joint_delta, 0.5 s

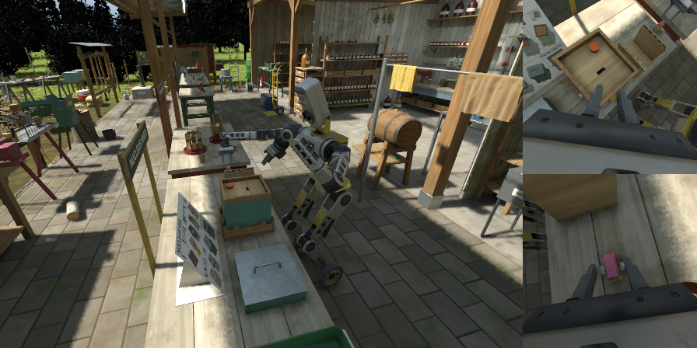R joints 60 58 -46 39 -79 98 -102, 478 -486 101, 9 56 -82, 98 -17 -1, 48. L joints 84 45 -38 94 -82 102 -12, 477 190 394, 27 -54 -80, -89 -46 0, 26. Torso joints 344. Base. Camera 950 1200 901, -36 -81 -46, -91 41 -1

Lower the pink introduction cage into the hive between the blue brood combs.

R480492500497504480491500 B500500500
